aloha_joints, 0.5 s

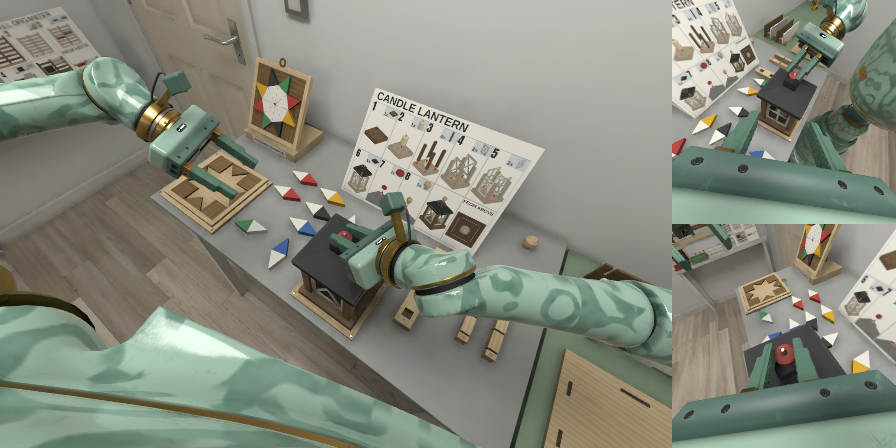R joints 65 22 -95 121 30 -59 -107, 369 111 1034, 43 73 -53, 87 -50 0, 25. L joints 57 88 -65 109 -60 73 -104, 370 305 1109, 7 -81 -58, -100 -8 -1, 66. Torso joints 419. Base. Head 21 54. Camera 109 27 1446, 55 21 -81, 36 -93 0
[0.992, 1.530, -1.130, 1.910, -1.054, 1.276, -1.809, 0.60, 1.140, 0.379, -1.653, 2.116, 0.521, -1.032, -1.869, 0.23, 0.419, 0.000, 0.000, 0.000, 0.371, 0.945]

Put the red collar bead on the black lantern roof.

[0.992, 1.530, -1.130, 1.910, -1.055, 1.276, -1.809, 0.60, 1.135, 0.379, -1.655, 2.115, 0.512, -1.030, -1.870, 0.47, 0.419, 0.000, 0.000, 0.000, 0.369, 0.945]
